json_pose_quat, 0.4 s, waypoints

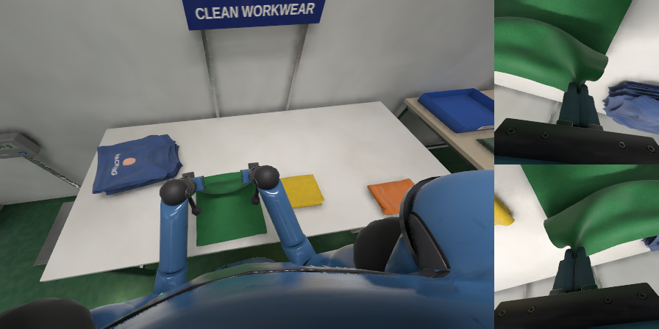R 480 -100 972, 59 12 -80, -2 99 13, 5. L 485 107 972, 59 -14 -80, 7 99 -12, 4. Base. Head -12 55. Camera 101 -15 1596, 56 -12 -82, -21 -98 0
{"right": {"position": [0.480, -0.100, 0.972], "rotation": [0.313, 0.012, 0.947, 0.065], "gripper": 0.005}, "left": {"position": [0.485, 0.107, 0.972], "rotation": [0.310, 0.013, 0.948, -0.070], "gripper": 0.004}, "base": [0.000, 0.000, 0.000], "head": [-0.211, 0.961]}

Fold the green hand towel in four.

{"right": {"position": [0.435, -0.100, 0.946], "rotation": [0.360, 0.012, 0.930, 0.076], "gripper": 0.007}, "left": {"position": [0.440, 0.108, 0.945], "rotation": [0.360, 0.012, 0.929, -0.083], "gripper": 0.000}}
